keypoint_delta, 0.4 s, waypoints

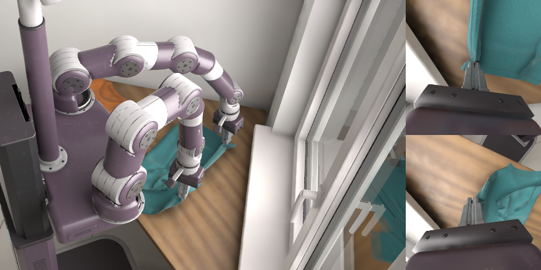R 118 1486 1008, 0 100 -8, -93 3 37, 2. L 271 1553 1292, 9 99 -6, -79 10 61, 1. Base. Camera 1604, 9 76 64, 99 -12 0

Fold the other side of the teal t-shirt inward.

R466475536494497480505499482 L478494518513500488519495483 B500500500
